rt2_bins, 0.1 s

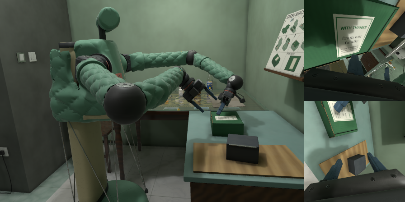R 657 -185 200, 71 -1 -71, 71 -2 71, 76. L 725 -16 104, -48 -45 -75, -2 -85 53, 0. Base. Camera 601 -1214 463, -21 95 -23, 98 20 -6

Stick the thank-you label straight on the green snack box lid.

0 128 128 128 128 128 128 78 127 135 142 128 128 128 254 128 128 128
